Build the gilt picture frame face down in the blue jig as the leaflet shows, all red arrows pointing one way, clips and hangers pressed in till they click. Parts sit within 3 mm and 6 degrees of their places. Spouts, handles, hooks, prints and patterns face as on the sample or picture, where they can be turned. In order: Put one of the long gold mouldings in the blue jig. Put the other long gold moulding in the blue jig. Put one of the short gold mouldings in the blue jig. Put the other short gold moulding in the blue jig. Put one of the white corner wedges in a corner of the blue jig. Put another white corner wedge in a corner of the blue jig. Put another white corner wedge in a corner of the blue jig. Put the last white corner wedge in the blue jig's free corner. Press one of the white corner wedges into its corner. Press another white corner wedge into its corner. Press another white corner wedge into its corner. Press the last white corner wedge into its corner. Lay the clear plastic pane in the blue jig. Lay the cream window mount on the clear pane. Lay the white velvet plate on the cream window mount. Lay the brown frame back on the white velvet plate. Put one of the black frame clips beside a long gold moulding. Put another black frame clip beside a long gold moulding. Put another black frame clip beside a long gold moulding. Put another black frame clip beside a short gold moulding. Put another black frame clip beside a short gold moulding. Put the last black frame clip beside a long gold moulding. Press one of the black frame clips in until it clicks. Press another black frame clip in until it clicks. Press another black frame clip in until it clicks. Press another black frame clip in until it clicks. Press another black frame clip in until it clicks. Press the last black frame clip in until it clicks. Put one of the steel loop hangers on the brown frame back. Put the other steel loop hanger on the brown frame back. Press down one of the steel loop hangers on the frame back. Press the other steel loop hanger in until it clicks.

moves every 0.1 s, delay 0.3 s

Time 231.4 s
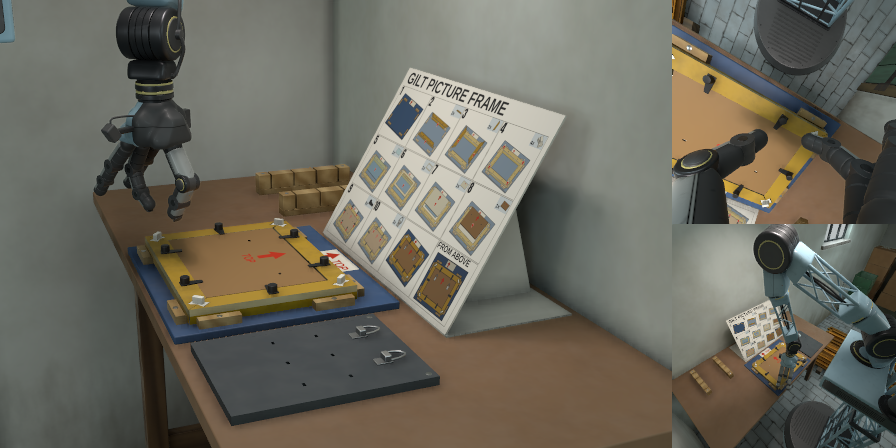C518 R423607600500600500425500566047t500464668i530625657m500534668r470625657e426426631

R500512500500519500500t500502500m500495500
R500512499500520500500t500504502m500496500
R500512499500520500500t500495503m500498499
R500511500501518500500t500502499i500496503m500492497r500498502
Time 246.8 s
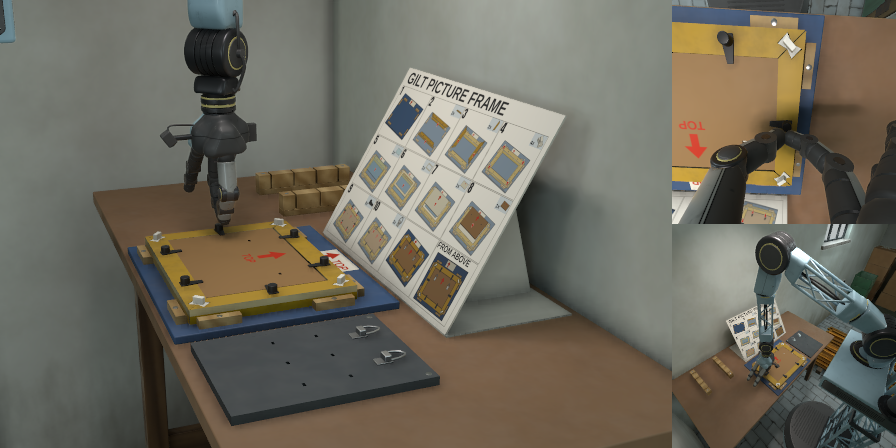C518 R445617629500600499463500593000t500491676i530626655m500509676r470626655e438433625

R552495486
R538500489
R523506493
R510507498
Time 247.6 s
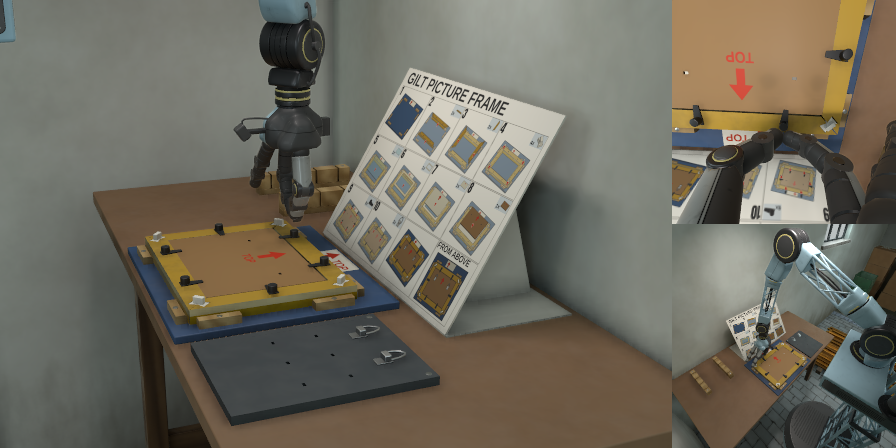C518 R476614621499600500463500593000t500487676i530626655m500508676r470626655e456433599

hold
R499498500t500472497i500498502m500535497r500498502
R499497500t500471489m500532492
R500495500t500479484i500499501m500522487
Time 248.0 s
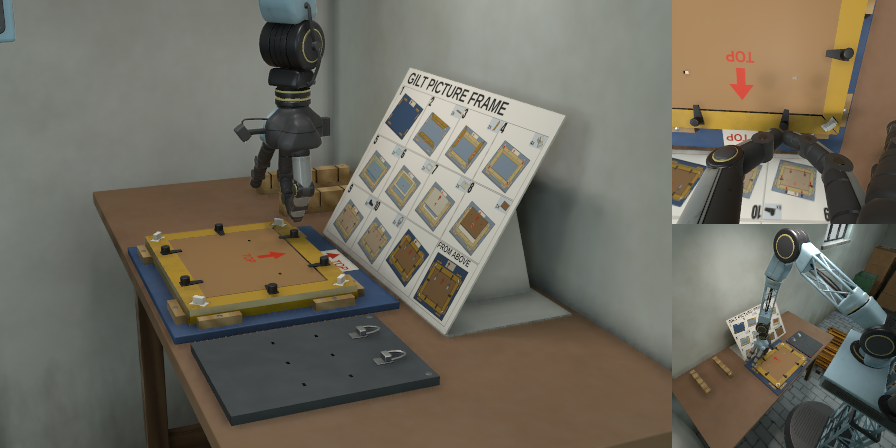C518 R476614621499600500463500593000t500487676i530626655m500508676r470626655e456433599

R500495500500501500500t500493484m500503487
R500496500501502500500t500503490m500494492
R500500500500502500500m500491497
R500506500500503500500t500503499m500494499
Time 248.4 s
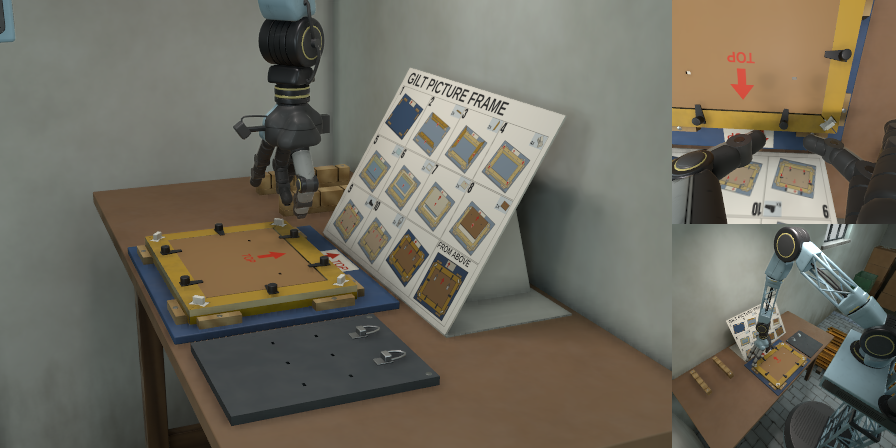C518 R476612621500600500463500593048t500464665i530625657m500535665r470625657e455432599

R500510500500504500500t500504501m500495500
R500511500500504500500t500505502
R501510500500504500500t500500501i500499501m500496499r500499501
R500510501500503500500t500500499i500495504m500493497r500495504
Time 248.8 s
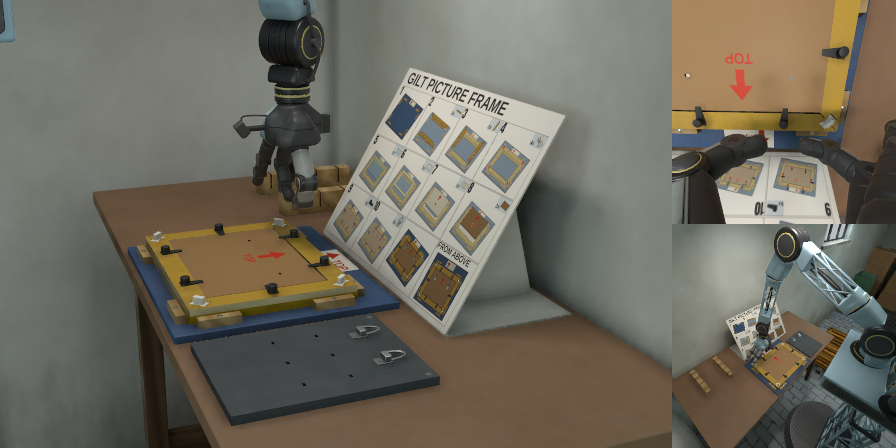C518 R475613621499600500467500594035t500468657i530625657m500527660r470625657e455431599

R500509501500502499500t500502500i500500501m500501500r500500499
R500508500t500503500i500500501m500499500r500500499
R500506500500501500500i500503498m500503502r500503497
R500505499m500502501r500502499
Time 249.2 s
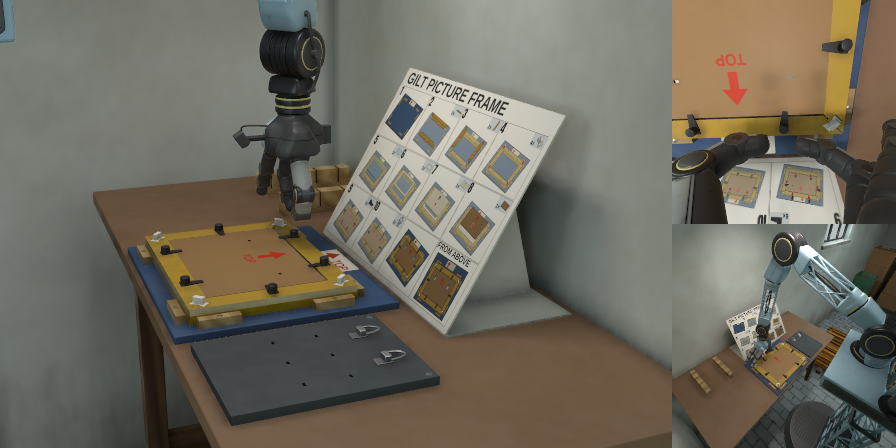C518 R476618621499600500471500596027t500470657i530622659m500521659r470622659e457435601

R500503500r500501500
R499502500
hold
hold
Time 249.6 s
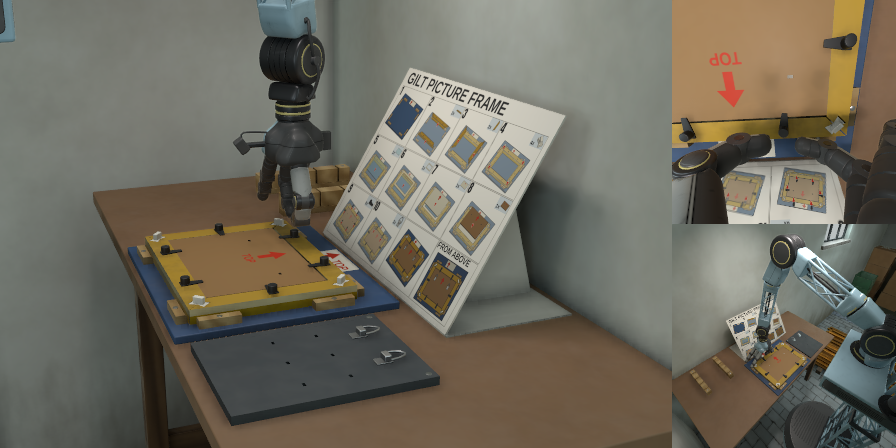C518 R476620621500600500472500596028t500473658i530625657m500524660r470625656e457438602

hold
Rr500501499
R500501500
R500507500500499500500
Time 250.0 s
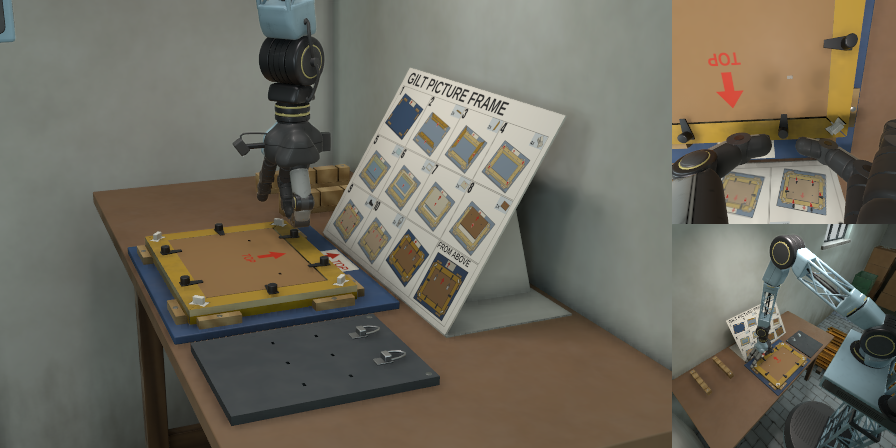C518 R476620621500600500472500596028t500473658i530625657m500524660r470624657e457438603

R500514500
R500516500
R500513500
R500507500
hold
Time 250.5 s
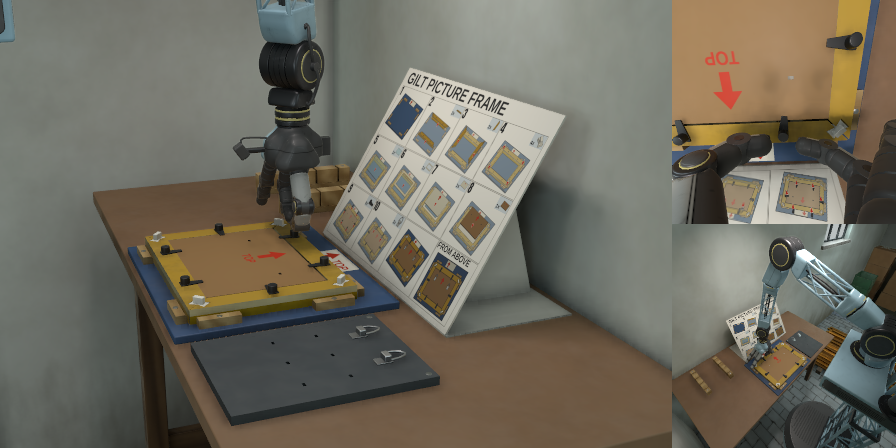C518 R475623621499600500472500596028t500473658i530625657m500524660r470625657e458441603

hold
hold
Rt500503500m500496500
Rt500505500m500495500
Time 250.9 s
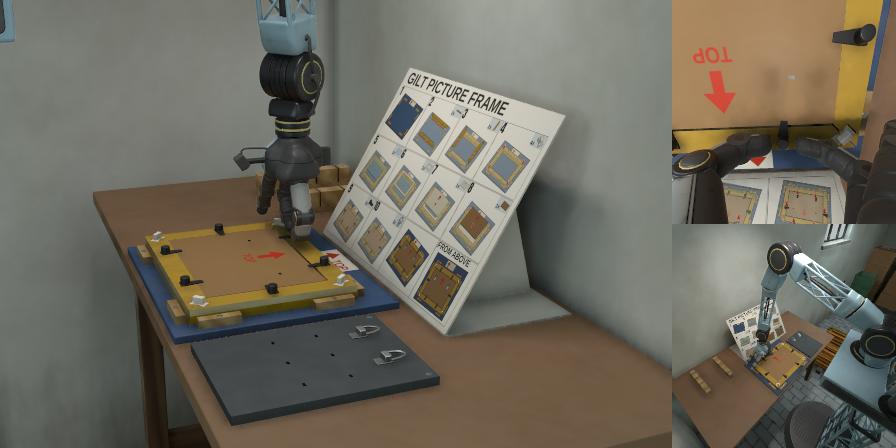C518 R476627621500600500472500596028t500473658i530625657m500524660r470625656e459444605

Rm500495500
Rt500504500m500495500
Rt500503500m500495500
Rt500503500m500495500
Rt500503500m500495500
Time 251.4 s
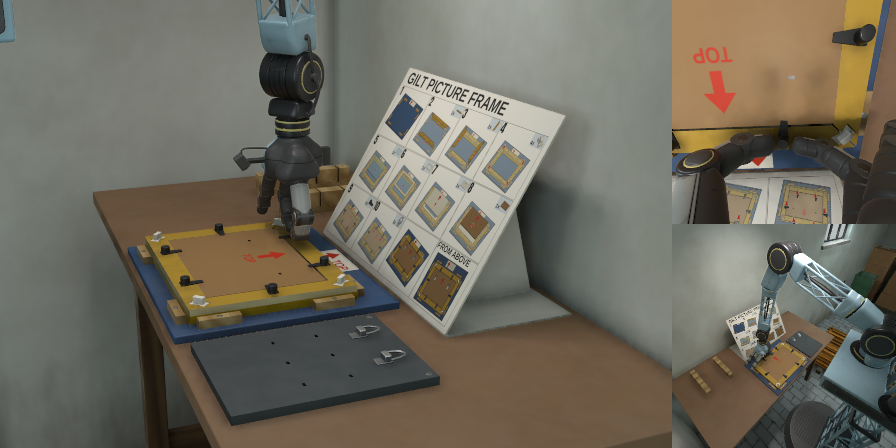C518 R476627621500600500472500596019t500477658i530625657m500520660r470625656e459444605

Rt500504500m500495500
Rt500500499m500498499r500499501
Rt500503498i500497502m500493496r500495504
Rt500506496i500493506m500489493r500493506
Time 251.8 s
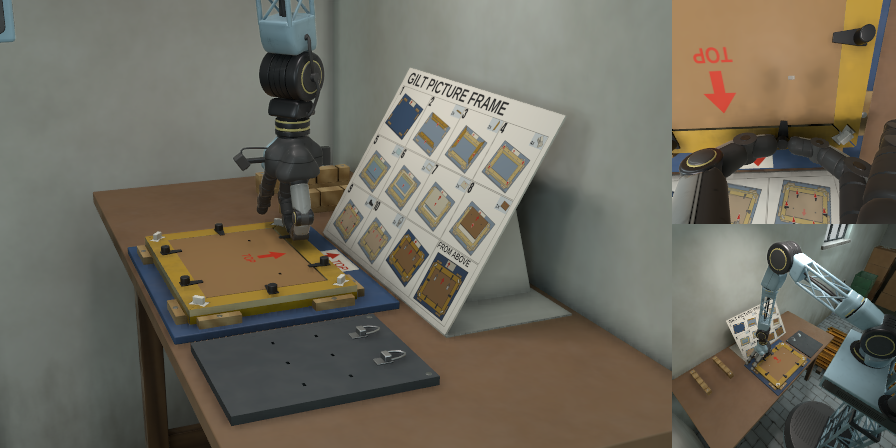C518 R476627621500600500472500596011t500480658i530625657m500515661r470625656e459444605

Rt500507496i500493506m500488493r500493506
R500500499t500508496i500492506m500487493r500492506
Ri500492506r500492506
Ri500492506r500492506
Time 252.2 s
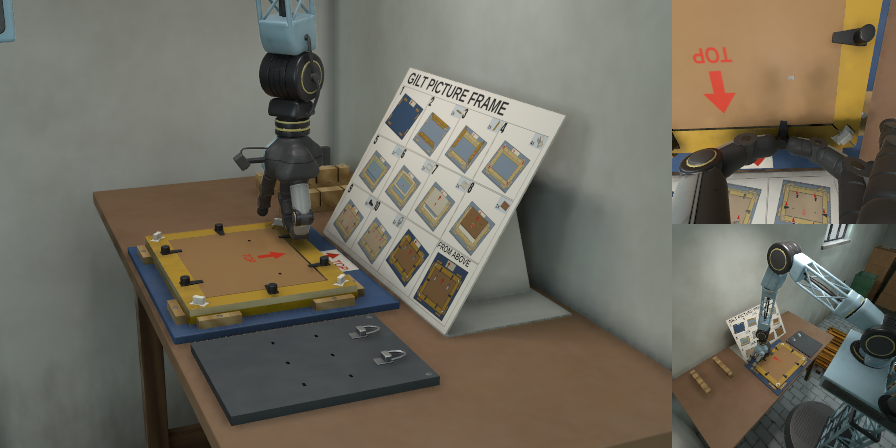C518 R475627621500600500472500596009t500481657i530620661m500513659r470620661e458444605

Ri500492505r500492505
Ri500492505r500492505
Ri500493504r500492505
Ri500507495r500508495
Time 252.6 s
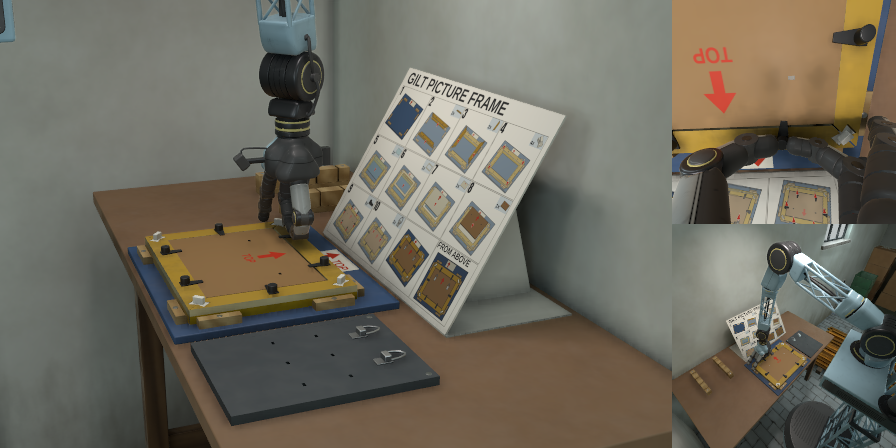C518 R475627621500600500472500596008t500481657i530611668m500513660r470611668e459444605

Rr500508495
Ri500508495r500508495
Ri500508494r500508494
Ri500508494
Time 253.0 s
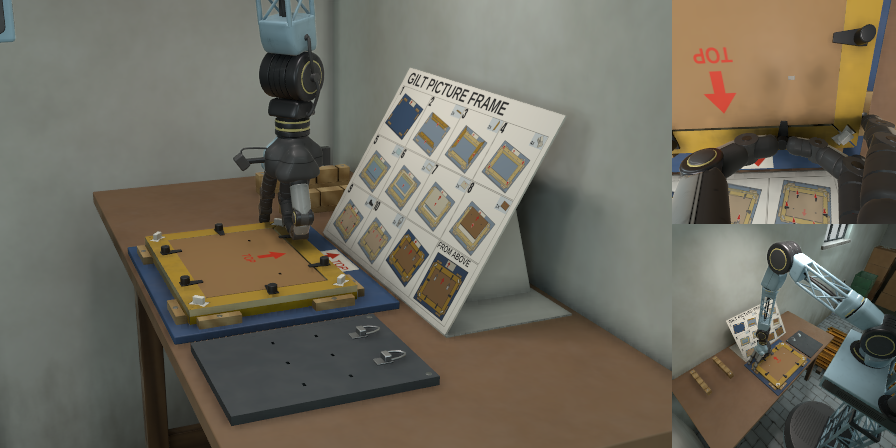C518 R475627621500600500472500596008t500481657i530609669m500513660r470609670e459444605

Ri500508494
Ri500507494r500505496
hold
hold
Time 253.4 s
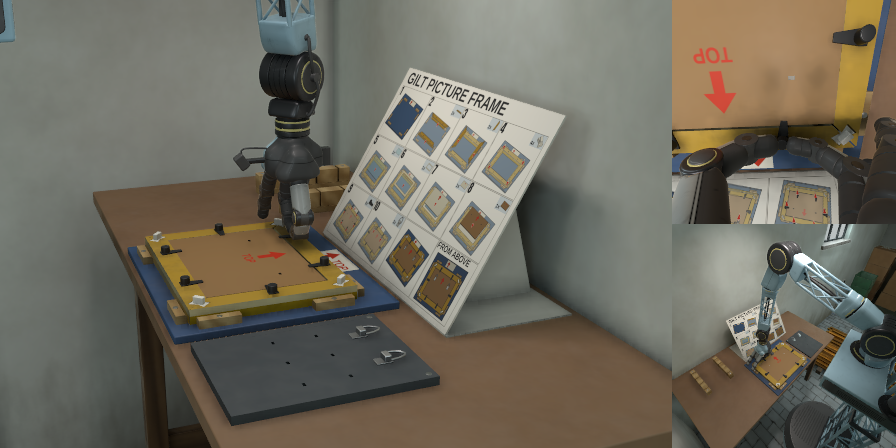C518 R475627621500600500472500596008t500481657i530619662m500513660r470617663e459444605

hold
R500500500501495500500
R500500500501490500500
R500500499500492500500
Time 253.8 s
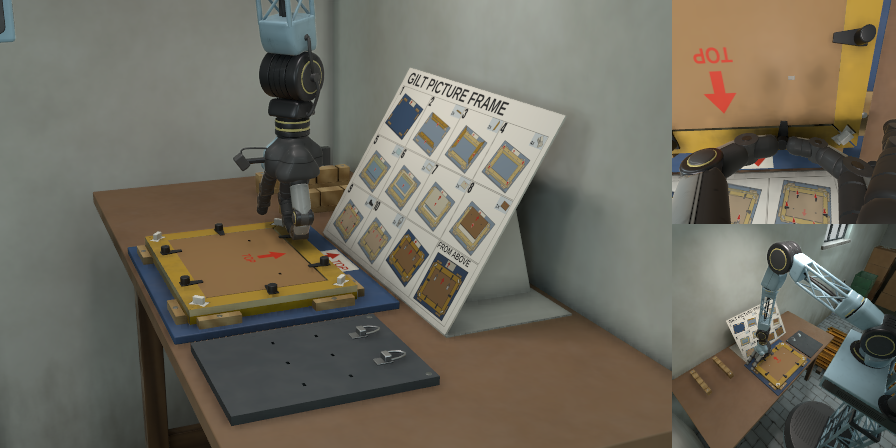C518 R475627621500600500472500596008t500481657i530624657m500513660r470622660e459444605

hold
hold
hold
hold
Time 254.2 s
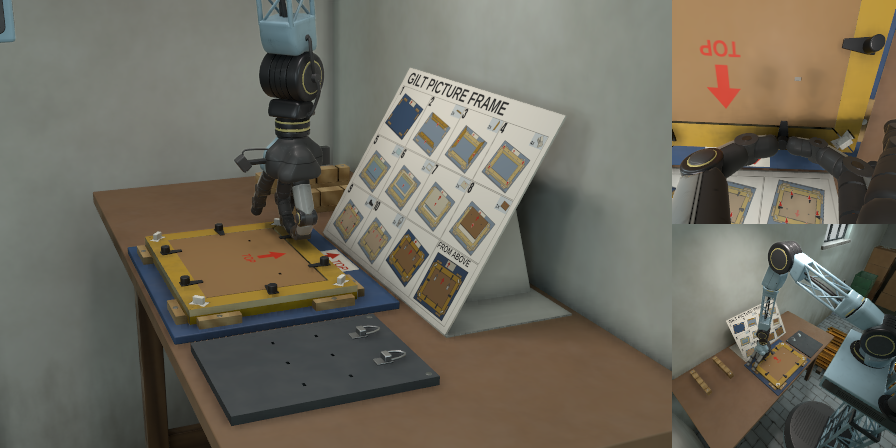C518 R475627621500600500463500593008t500482657i530624657m500513660r470622660e459444604

hold
hold
R500499499
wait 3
Rt500504498i500501499m500493497r500501499
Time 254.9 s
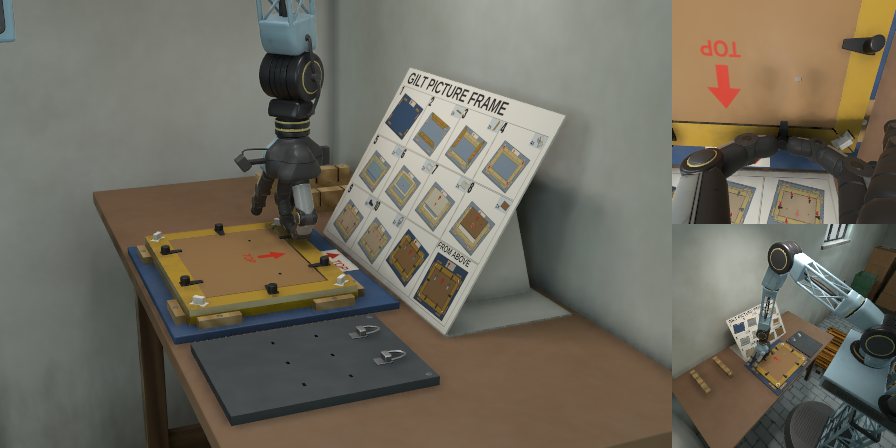C518 R475627621500600500463500593008t500482657i530624657m500513660r470622660e459444604

Rt500499500i500501500m500499500r500501500
R500499499m500501500
Rt500499500i500499501
Ri500500499m500500499r500499501
Rt500498500m500500499
Rt500495500i500504496m500505499
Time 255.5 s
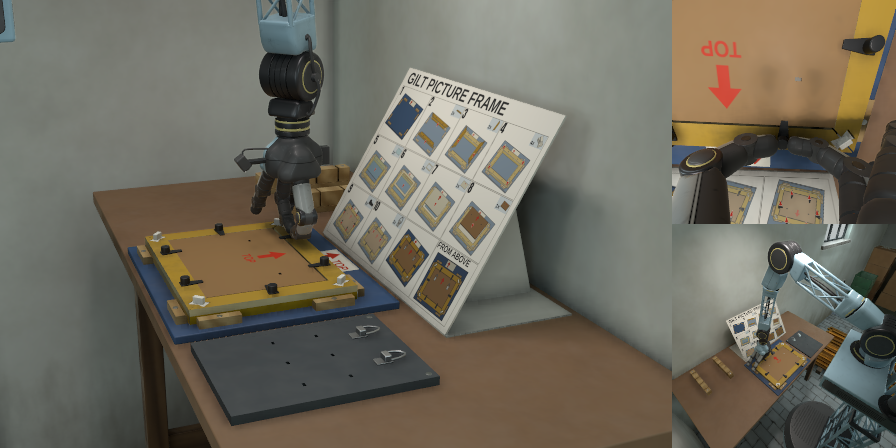C518 R475626621500600500463500593011t500480657i530626656m500515660r470623659e459444604

R500499500t500492500m500511499r500501499
R499492500t500494500i500505496m500510500r500502498
R499484500m500505501
R500480500i500501499r500503497
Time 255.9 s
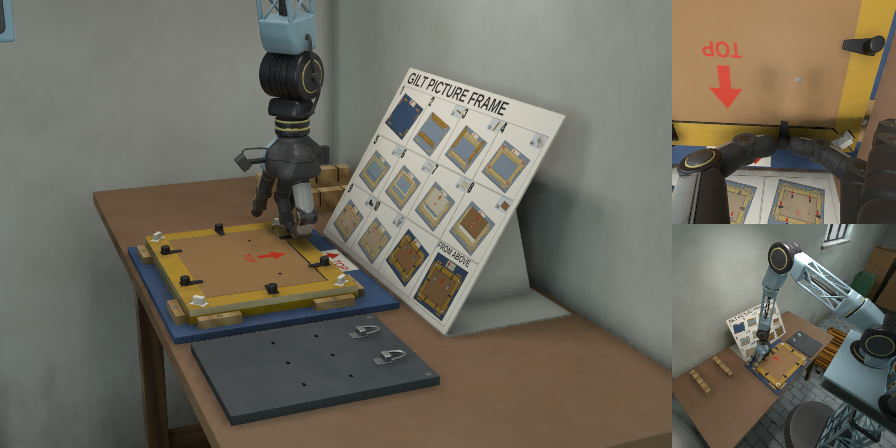C518 R475626621500600500463500593015t500479657i530622660m500517660r470622660e459444604

R500482500t500500501r500504496
R500489500
Rr500505496
hold
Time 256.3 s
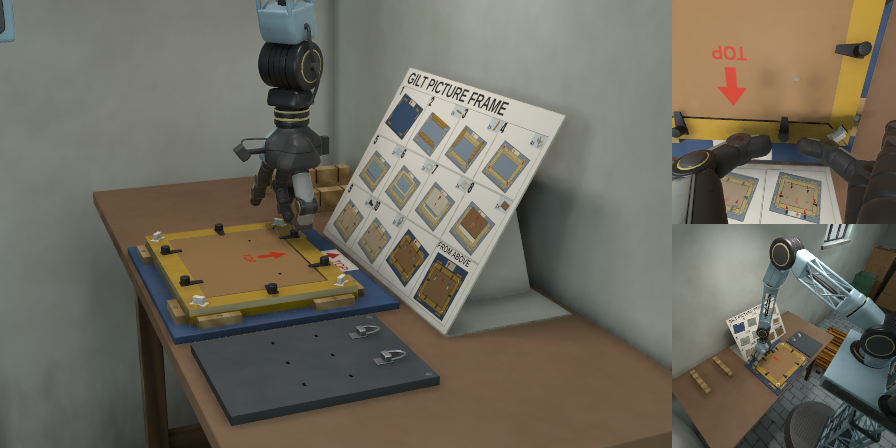C518 R475621621500600500463500593029t500473657i530626656m500525660r470621660e458439602

Rr500503497
Rt500505505i500501499m500495502r500502498
Rt500506507
Rt500506506m500495502
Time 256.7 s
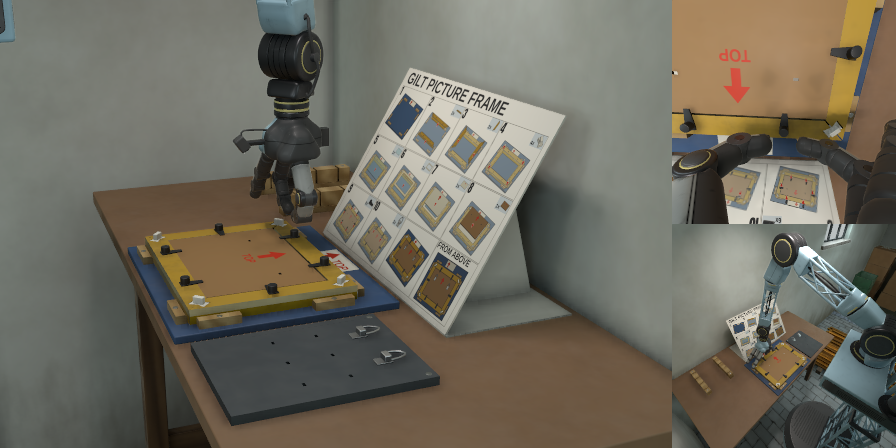C518 R475618621500600500463500593029t500473658i530625657m500525660r470624657e457436601

Rt500509504i500501499m500495502
Rt500511502m500495502
Rt500512500m500495502
Rt500513499m500495502
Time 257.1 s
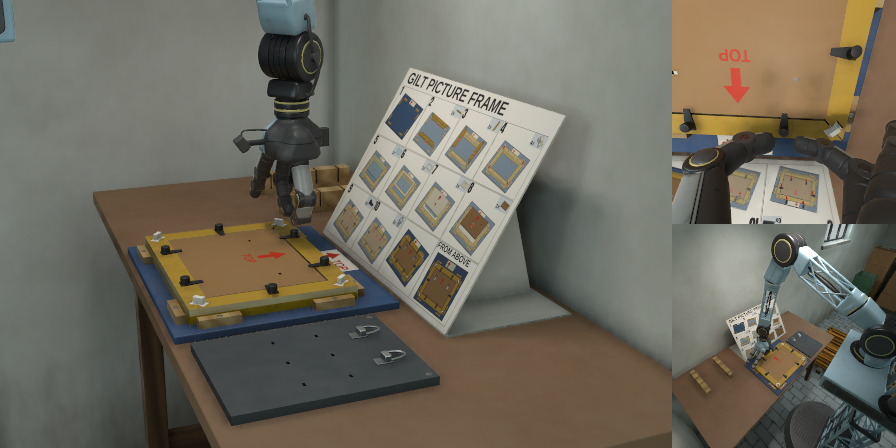C518 R475618621500600500463500593020t500478664i530626656m500521662r470626656e457436601

Rt500512498m500495501
Rt500508499m500494501
Rm500494501
Rt500503500m500494501
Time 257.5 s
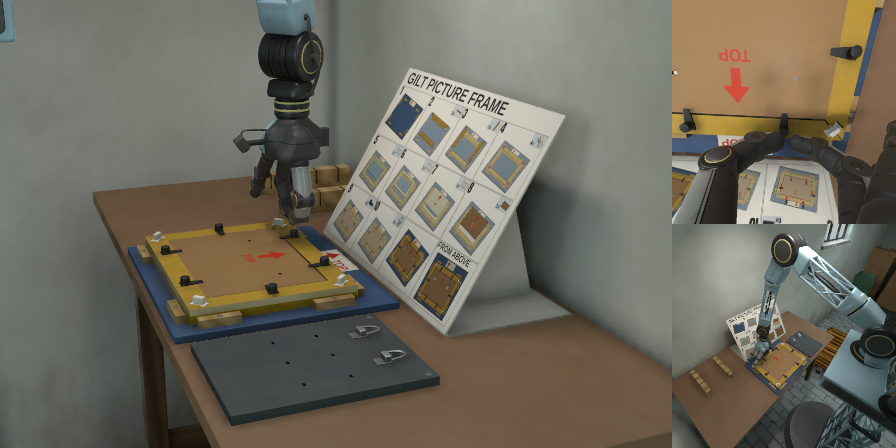C518 R475618621500600500463500593002t500490666i530626655m500515665r470626656e457436601

Rm500494501
Rt500503499m500494501
R500499500t500503499m500494501
R500497500t500502500m500494501
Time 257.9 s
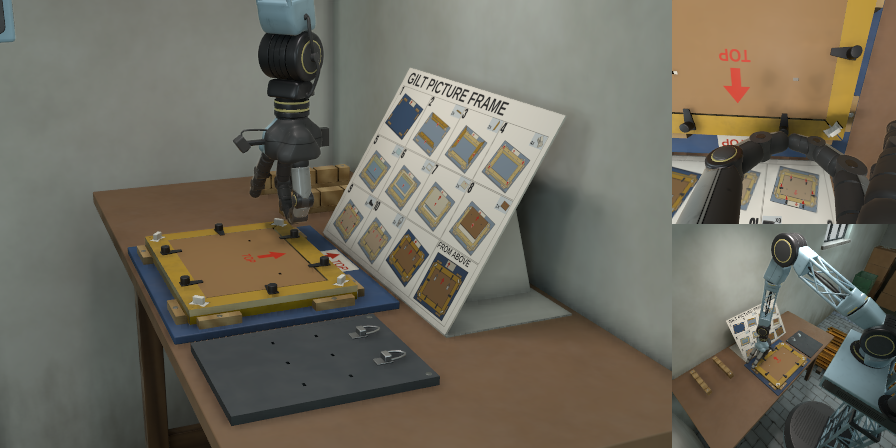C518 R475618621500600500463500593000t500494667i530626655m500513669r470626656e457436601

R500495500t500500502m500494501
R500493500t500499504m500494501
R500491500t500497504m500494501
R500489500m500494501
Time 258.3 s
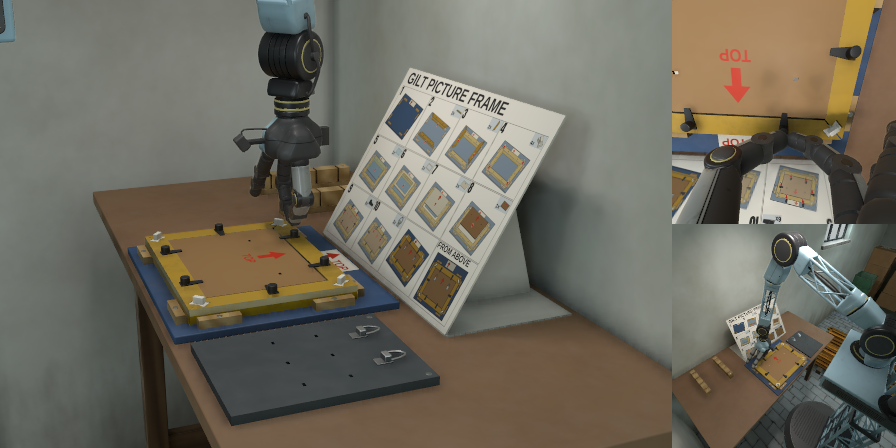C518 R475618621500600500463500593000t500493670i530626655m500512673r470626656e457436601

R500488499
hold
R501499499
R500504500
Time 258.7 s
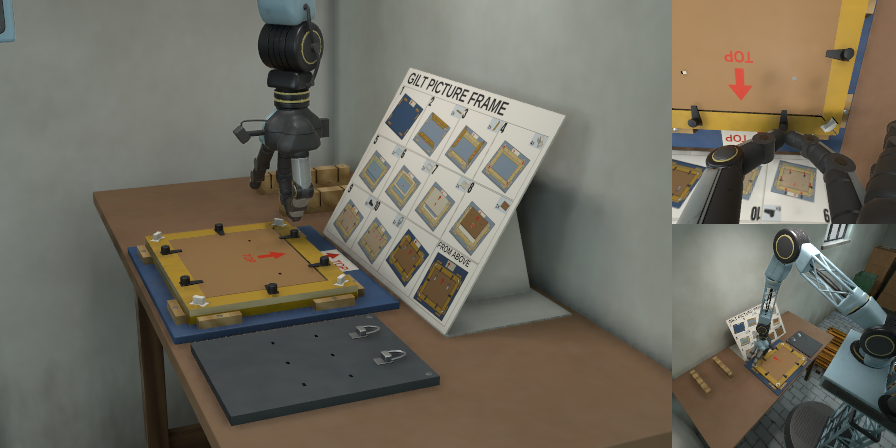C518 R475614621500600500463500593000t500490674i530626655m500510676r470626656e456433600

R500504500
R500503500
hold
hold
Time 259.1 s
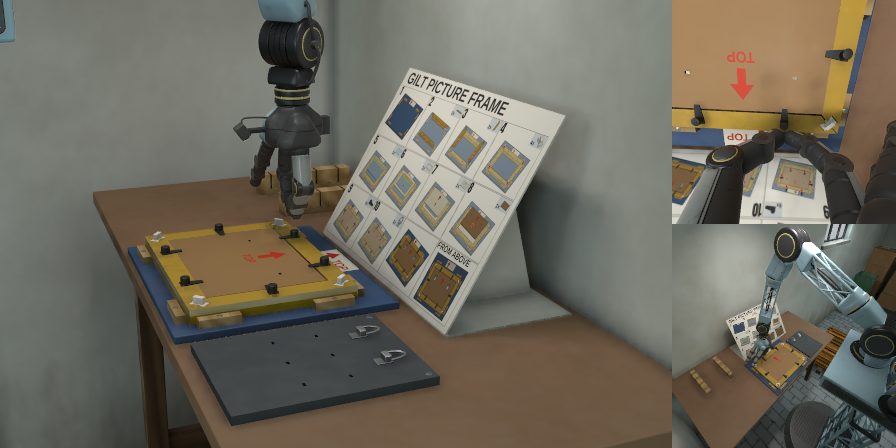C518 R475613621500600500463500593000t500489675i530626655m500509677r470626656e456432599

hold
R500506500
R500512500
R500514500
R500511500
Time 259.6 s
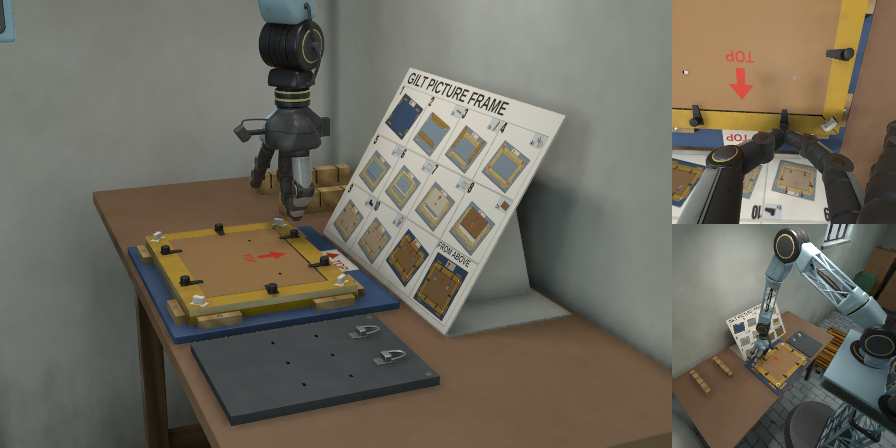C518 R476614621500600500463500593000t500489675i530626655m500509677r470626656e456433599

R500508500
R500506500
R500507500m500496498
R500511499m500494497
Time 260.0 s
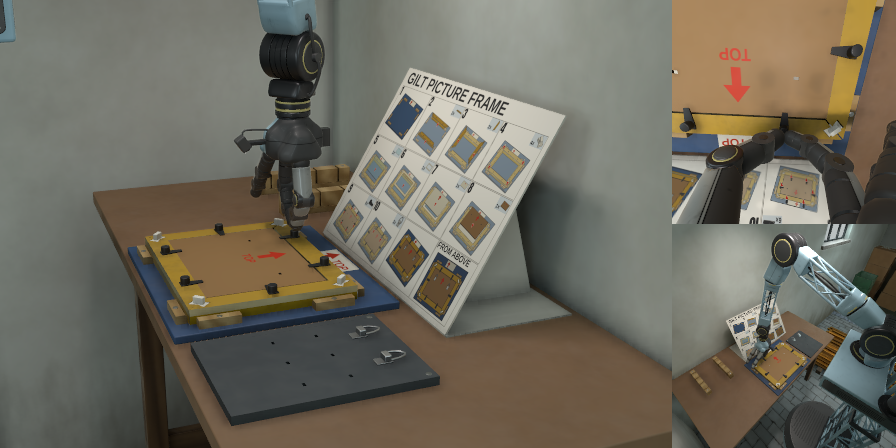C518 R476619621499600500463500593000t500489675i530626655m500509677r470626656e457437601

R500514499m500492497
R500516498499500500500m500492499
Rt500502501m500494501
Rt500503501m500494500
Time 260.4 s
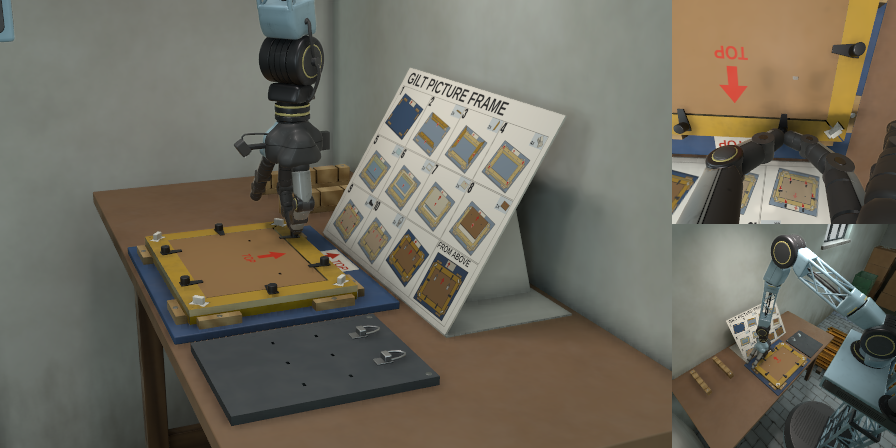C518 R476620621500600501463499593000t500489675i530626655m500508675r470626656e458438601

Rt500504501
Rt500505501m500494501
R500513498t500505501
R500505498t500505500m500494501
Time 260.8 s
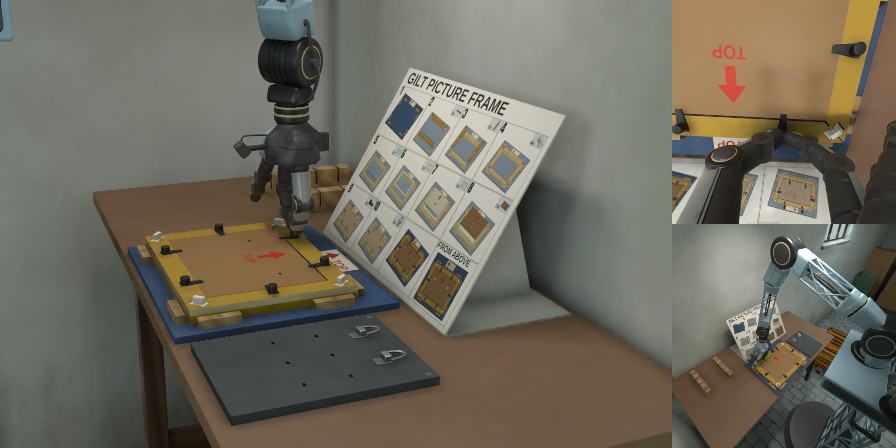C518 R475621622500600500463500593000t500488675i530626655m500508674r470626656e458439602

R501495496
R506486483t500499498m500496499
R512479468t500499498m500495497
R518481453m500496498
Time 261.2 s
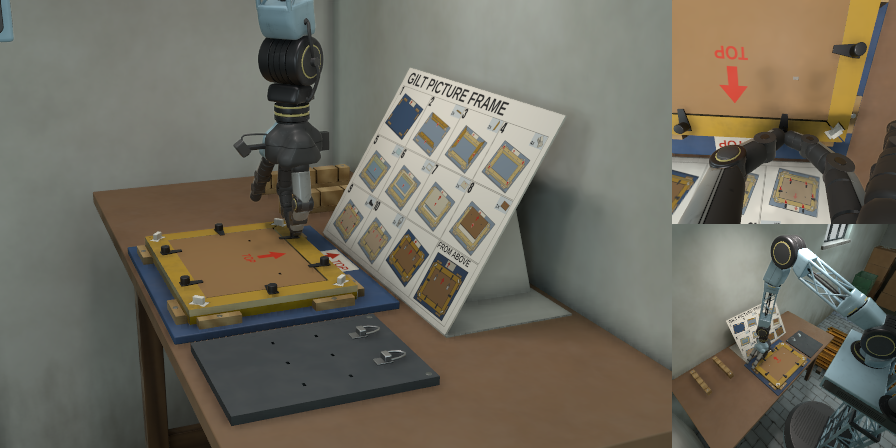C518 R476620621500600500463500593000t500490676i530626655m500509676r470626656e458438602

R521489446m500498499
R523494444e513494455
R520496448e511496458
R514501461e509502469
